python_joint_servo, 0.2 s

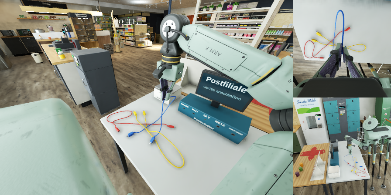R joints 18 118 -62 100 -56 109 -88, 532 267 223, 1 0 -100, 4 -100 0, 3. Torso joints 579. Base. Camera 217 63 475, 57 59 -58, 72 -69 0
arm.servo_j([0.323, 2.065, -1.081, 1.748, -0.973, 1.899, -1.533])
arm.gripper.move(0.003)
torso.move(0.579)
base.move(0.000, 0.000, 0.000)

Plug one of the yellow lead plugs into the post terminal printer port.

arm.servo_j([0.320, 2.108, -1.050, 1.695, -0.935, 1.938, -1.509])
arm.gripper.move(0.000)
